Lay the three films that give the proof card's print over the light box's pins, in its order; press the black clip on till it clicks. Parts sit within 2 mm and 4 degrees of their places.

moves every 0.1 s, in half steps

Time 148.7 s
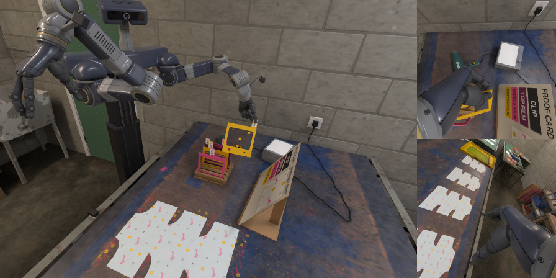C531 R408553368515599497448505414096t515488623i521606624m504606625r487607622l472604602e448559427 L567615489542579455497451413000t515459624i524447625m506446625r490457556l478458551e520561558

L536516564476474506500
L536520567474474504500
L536522570476474503500
L534524571477472501500
L533524570476472500500
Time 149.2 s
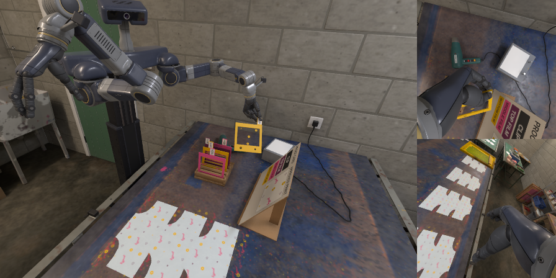C531 R408553368515599497448505414096t515488623i521606624m504606625r487607622l472604602e448559427 L578621508553569450520433429000t515459624i524447625m506446625r490457556l478458551e516568575

L533526570476472497500
L533526567476474494500
L533526567476474494500
L533526564478472493500
L535528560478472490500
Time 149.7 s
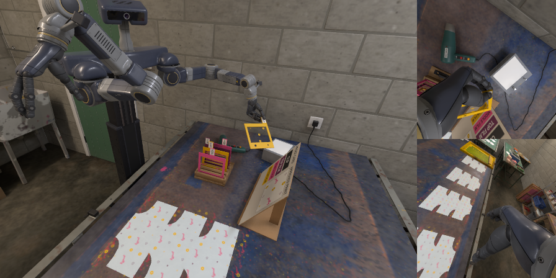C531 R408553368515599497448505414096t515488623i521606624m504606625r487607622l472604602e448559427 L589629526570554452531417453000t515459624i524447625m506446625r490457556l478458551e508578589

L535530557479472489500
L535530554481470488500
L535530552481472488500
L537532550482472486500
L538532546484470485500
